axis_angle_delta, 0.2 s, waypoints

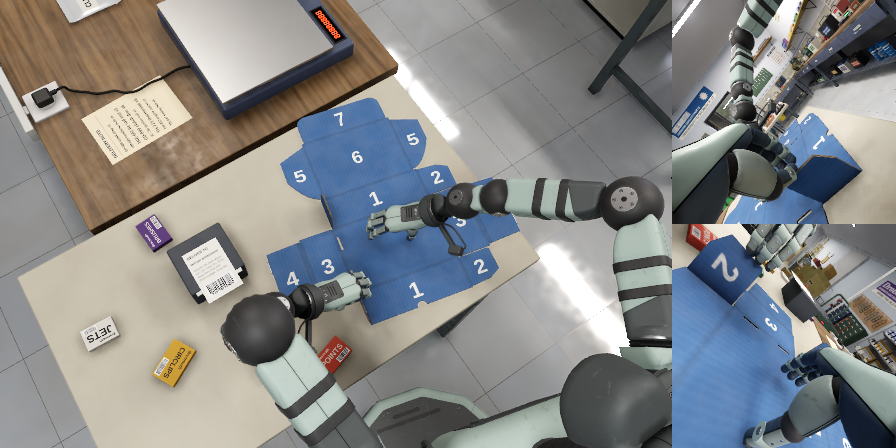R 530 -3 21, 6 15 -99, 31 94 16, 72, tips 14 -3 105, 18 82 105, 3 82 105, -10 82 102. L 411 118 79, 5 -42 -91, -11 90 -42, 0, tips 15 -40 100, 18 -53 105, 3 -53 105, -10 -53 102. Base. Camera 148 282 1210, 35 -14 -93, -32 -95 3

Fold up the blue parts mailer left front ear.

right position: -0.3 -0.1 -2.0; rotation: 1.00 -0.07 0.06 2.0; gripper: 5.7; thumb: 0.1 1.2 0.1; index: 0.0 0.1 0.0; middle: 0.0 0.0 -0.1; ring: 0.0 0.0 0.0
left position: 0.0 0.7 0.0; rotation: -0.71 0.70 -0.05 0.3; gripper: 1.4; thumb: 0.0 1.3 0.4; index: 0.0 -0.3 0.1; middle: 0.0 -0.3 0.0; ring: 0.0 -0.3 0.0
base: 0.0 0.0 0.0
